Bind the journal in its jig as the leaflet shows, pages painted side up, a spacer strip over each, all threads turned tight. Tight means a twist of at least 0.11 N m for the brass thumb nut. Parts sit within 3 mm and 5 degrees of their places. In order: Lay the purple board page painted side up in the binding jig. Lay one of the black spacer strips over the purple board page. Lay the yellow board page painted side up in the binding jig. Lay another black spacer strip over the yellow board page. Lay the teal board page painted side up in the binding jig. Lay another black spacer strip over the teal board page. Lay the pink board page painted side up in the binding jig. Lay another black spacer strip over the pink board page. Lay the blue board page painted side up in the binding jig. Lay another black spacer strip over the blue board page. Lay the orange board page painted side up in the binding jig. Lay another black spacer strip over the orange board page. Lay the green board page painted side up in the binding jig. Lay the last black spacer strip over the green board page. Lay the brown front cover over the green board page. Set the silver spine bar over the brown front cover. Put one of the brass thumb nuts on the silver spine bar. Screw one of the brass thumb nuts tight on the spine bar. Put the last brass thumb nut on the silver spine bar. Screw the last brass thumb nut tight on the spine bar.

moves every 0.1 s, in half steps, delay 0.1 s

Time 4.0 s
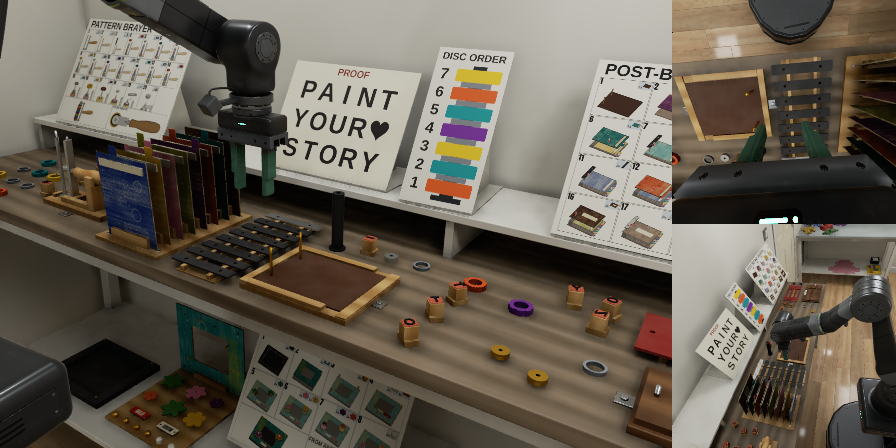C522 R471585492500600500416500554050e413473442

hold
hold
R498498500
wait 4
R496498497
hold
hold
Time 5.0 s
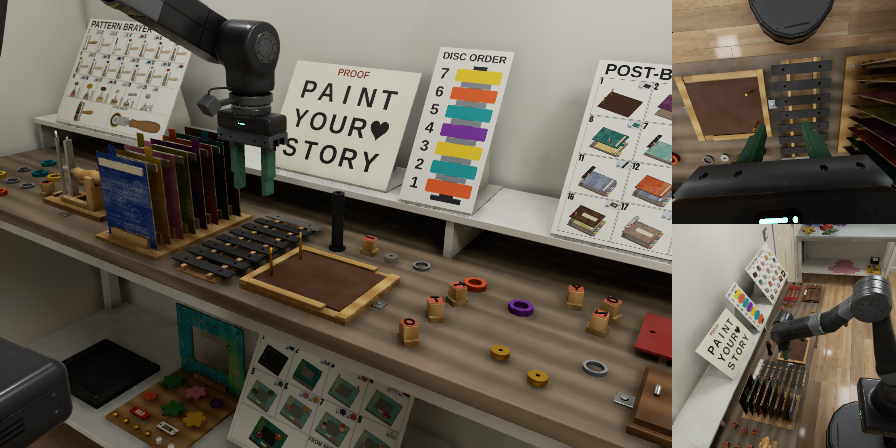C522 R470585492500600500416500554050e413473442

R498498498
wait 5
R496498501501508506470
R493496503499518514500
R491496506499528524500
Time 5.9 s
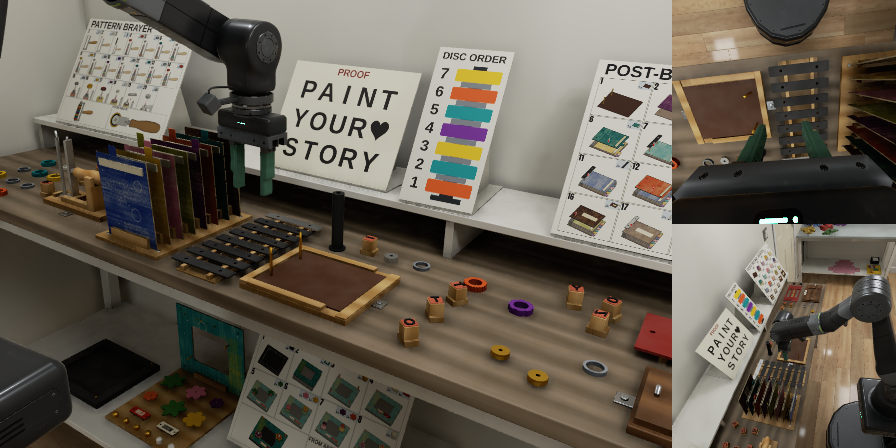C522 R470584492497600500419497558050e413473442

R485496511499538533500
R483496513501544537500
R483496513500546539500
R485494513500546539500
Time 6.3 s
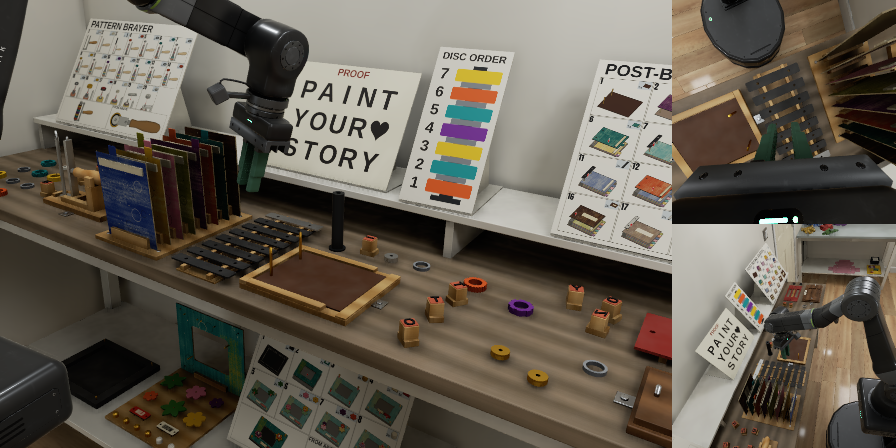C522 R467584495473596505442480579020e419477444

R485492513499544536500
R485492515499544536500
R484492517500544539500
R484494517500544539500
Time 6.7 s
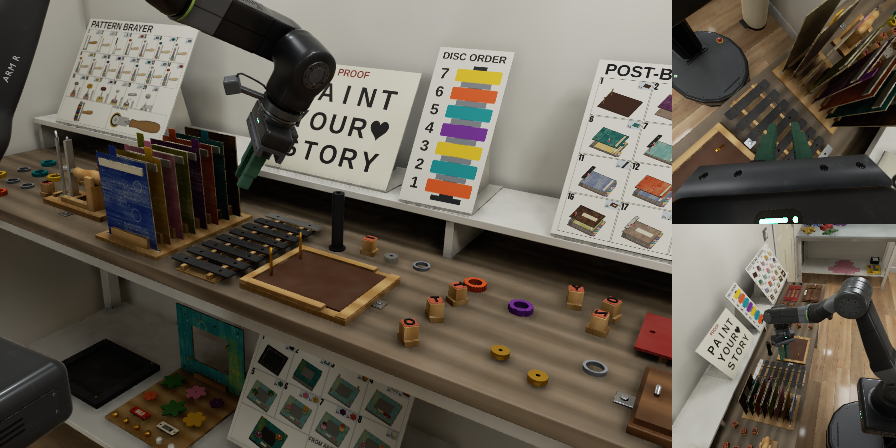C522 R464582498450585517480469593020e427481445

R483496521501544537500
R480498527501546537500
R476502530501546537500
R471504533501544537500
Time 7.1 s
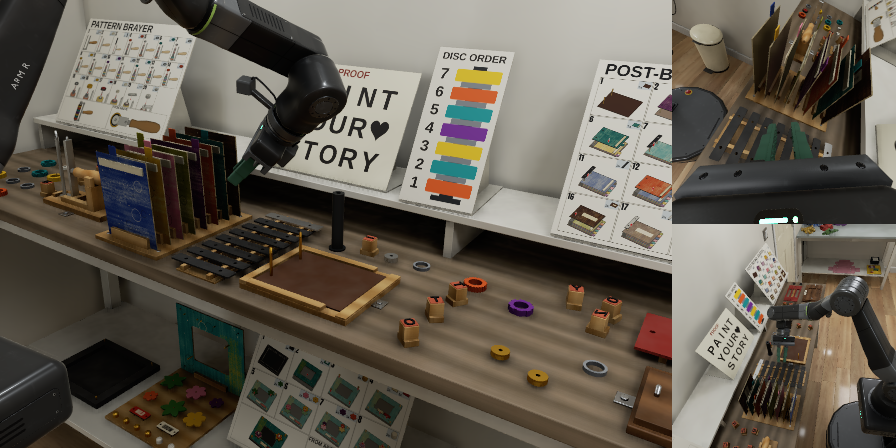C522 R460582504437568537522470593020e433484444

R468508534501544537500
R468510538499544536500
R468512538499544536500
R471510533499540533500
